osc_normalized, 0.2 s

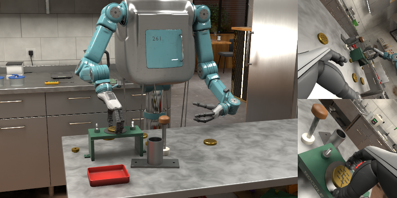R 482 -379 114, 1 0 -100, 99 12 1, 64, tips 15 7 124, 21 86 125, 4 86 125. L 325 70 97, -37 -92 13, -87 39 31, 96, tips 15 12 123, 21 -106 124, 4 -106 125. Base. Camera 1802 -787 556, -90 37 -23, 38 92 1

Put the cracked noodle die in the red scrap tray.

[0.000, 0.000, 0.000, 0.000, 0.000, 0.000, 0.09, 0.000, 0.017, 0.000, 0.000, -0.023, 0.000, 0.000, -0.023, -0.001, 0.000, 0.000, 0.000, 0.000, 0.000, 0.000, -1.00, 0.000, 0.000, 0.000, 0.000, 0.000, 0.000, 0.000, 0.000, 0.000, 0.000, 0.000, 0.000]
